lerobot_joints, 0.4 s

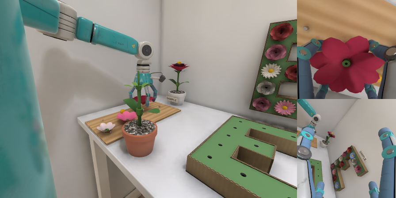R joints 53 54 4 115 -76 61 -92, 447 -180 479, 38 92 -7, 92 -38 -7, 126, tips 0 -73 123, 72 0 123, 0 72 123, -72 0 123. L joints 63 83 -72 82 -84 75 -95, 468 530 58, -1 1 -100, -30 -95 -1, 86, tips 0 50 123, 49 0 123, 0 -50 123, -49 0 123. Torso joints 383. Base. Head 52 17. Camera 135 73 240, 59 75 -30, 78 -62 0
{"right_j1.pos": 53.4, "right_j2.pos": 53.6, "right_j3.pos": 4.0, "right_j4.pos": 114.7, "right_j5.pos": -75.9, "right_j6.pos": 61.2, "right_j7.pos": -91.7, "right_grip.pos": 100, "right_thumb_x.pos": 0.0, "right_thumb_y.pos": -72.6, "right_thumb_z.pos": 123.2, "right_index_x.pos": 72.4, "right_index_y.pos": 0.0, "right_index_z.pos": 123.3, "right_middle_x.pos": 0.0, "right_middle_y.pos": 72.4, "right_middle_z.pos": 123.3, "right_ring_x.pos": -72.4, "right_ring_y.pos": 0.0, "right_ring_z.pos": 123.3, "left_j1.pos": 62.7, "left_j2.pos": 82.9, "left_j3.pos": -71.8, "left_j4.pos": 81.7, "left_j5.pos": -83.8, "left_j6.pos": 75.3, "left_j7.pos": -95.5, "left_grip.pos": 69, "left_thumb_x.pos": 0.0, "left_thumb_y.pos": 49.8, "left_thumb_z.pos": 123.1, "left_index_x.pos": 49.3, "left_index_y.pos": 0.0, "left_index_z.pos": 123.1, "left_middle_x.pos": 0.0, "left_middle_y.pos": -50.0, "left_middle_z.pos": 123.2, "left_ring_x.pos": -49.4, "left_ring_y.pos": 0.0, "left_ring_z.pos": 123.0, "t1.pos": 382.9, "forward.pos": 0.0, "left.pos": 0.0, "turn_left.pos": 0.0, "pan.pos": 51.5, "tilt.pos": 17.1}

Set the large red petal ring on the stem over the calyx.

{"right_j1.pos": 53.3, "right_j2.pos": 53.7, "right_j3.pos": 4.1, "right_j4.pos": 114.8, "right_j5.pos": -75.8, "right_j6.pos": 61.3, "right_j7.pos": -91.6, "right_grip.pos": 100, "right_thumb_x.pos": 0.0, "right_thumb_y.pos": -72.5, "right_thumb_z.pos": 123.2, "right_index_x.pos": 72.3, "right_index_y.pos": 0.0, "right_index_z.pos": 123.3, "right_middle_x.pos": 0.0, "right_middle_y.pos": 72.3, "right_middle_z.pos": 123.3, "right_ring_x.pos": -72.3, "right_ring_y.pos": 0.0, "right_ring_z.pos": 123.3, "left_j1.pos": 64.2, "left_j2.pos": 86.1, "left_j3.pos": -70.8, "left_j4.pos": 88.0, "left_j5.pos": -83.4, "left_j6.pos": 77.5, "left_j7.pos": -91.7, "left_grip.pos": 67, "left_thumb_x.pos": 0.0, "left_thumb_y.pos": 49.0, "left_thumb_z.pos": 123.1, "left_index_x.pos": 49.6, "left_index_y.pos": 0.0, "left_index_z.pos": 123.1, "left_middle_x.pos": 0.0, "left_middle_y.pos": -49.9, "left_middle_z.pos": 123.3, "left_ring_x.pos": -49.7, "left_ring_y.pos": 0.0, "left_ring_z.pos": 123.0, "t1.pos": 382.9, "forward.pos": -0.2, "left.pos": 0.0, "turn_left.pos": 0.0, "pan.pos": 51.5, "tilt.pos": 17.2}
